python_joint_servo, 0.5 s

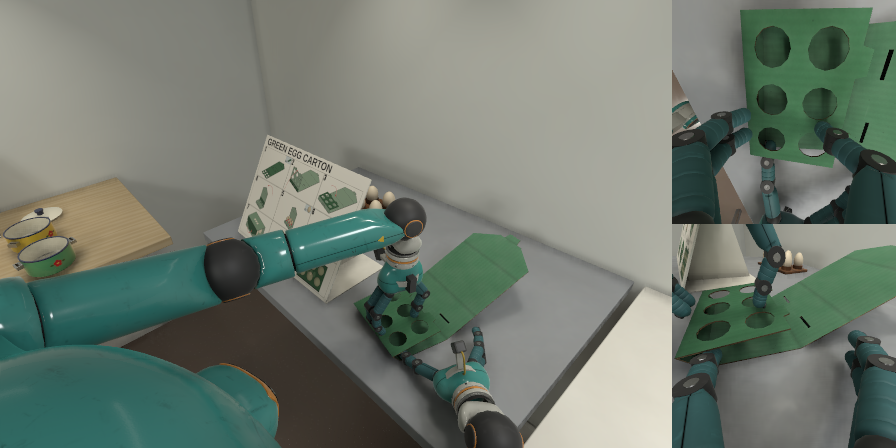R joints 11 25 -9 111 37 -31 68, 529 -177 22, 84 44 -31, 49 -86 14, 126, tips 0 -75 146, 12 74 147, -12 74 147. L joints 89 0 -44 39 -128 96 7, 545 -84 51, -1 3 -100, 74 -67 -3, 66, tips 0 41 145, 12 -42 147, -12 -42 147. Torso joints 461. Base. Camera -14 -229 644, 76 36 -54, 40 -92 -6
right.servo_j([0.197, 0.430, -0.161, 1.930, 0.653, -0.545, 1.183])
right.gripper.move(0.126)
right.move_thumb(0.000, -0.075, 0.146)
right.move_index(0.012, 0.074, 0.147)
right.move_middle(-0.012, 0.074, 0.147)
left.servo_j([1.555, -0.008, -0.773, 0.682, -2.242, 1.676, 0.126])
left.gripper.move(0.066)
left.move_thumb(0.000, 0.041, 0.145)
left.move_index(0.012, -0.042, 0.147)
left.move_middle(-0.012, -0.042, 0.147)
torso.move(0.461)
base.move(0.000, 0.000, 0.000)

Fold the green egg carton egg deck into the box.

right.servo_j([0.196, 0.431, -0.168, 1.922, 0.627, -0.550, 1.165])
right.move_thumb(0.000, -0.077, 0.145)
left.servo_j([1.505, 0.035, -0.776, 0.807, -2.254, 1.673, 0.163])
left.gripper.move(0.081)
left.move_thumb(0.000, 0.051, 0.145)
left.move_index(0.012, -0.047, 0.147)
left.move_middle(-0.012, -0.047, 0.146)
